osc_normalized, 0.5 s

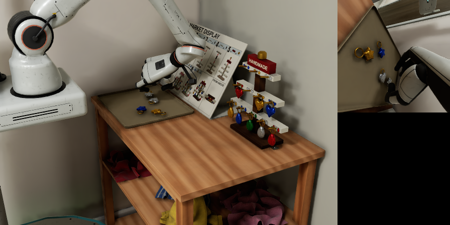R 551 180 62, 21 60 -77, -95 31 -2, 28, tips 23 32 154, 23 101 157, 9 62 105, -14 57 94, -30 55 84. Camera -146 -1335 726, 41 81 -42, 89 -45 -1

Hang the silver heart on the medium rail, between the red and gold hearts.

[-0.017, 0.104, -0.110, 0.013, 0.045, 0.086, 0.58, 0.000, 0.000, 0.000, 0.000, 0.000, 0.000, 0.000, 0.000, 0.000, 0.000, 0.000, 0.000, 0.000, 0.000, 0.000]
